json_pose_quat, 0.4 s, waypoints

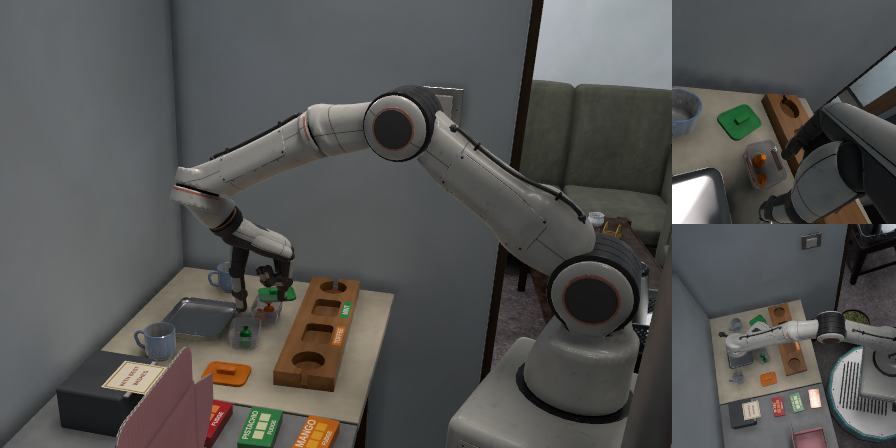R 692 -18 65, -1 0 -100, -39 -92 0, 44, tips 21 23 180, 21 114 182, 9 62 105, -14 57 94, -31 56 84. Base. Camera -96 914 708, 51 -78 -37, -83 -56 4
{"arm": {"position": [0.692, -0.018, 0.065], "rotation": [0.000, -0.980, 0.200, 0.008], "gripper": 0.044, "thumb": [0.021, 0.023, 0.180], "index": [0.021, 0.114, 0.182], "middle": [0.009, 0.062, 0.105], "ring": [-0.014, 0.057, 0.094], "little": [-0.031, 0.056, 0.084]}, "base": [0.000, 0.000, 0.000]}

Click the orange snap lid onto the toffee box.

{"arm": {"rotation": [-0.001, -0.980, 0.199, 0.010], "gripper": 0.097, "thumb": [0.022, -0.015, 0.175], "index": [0.022, 0.148, 0.176]}}
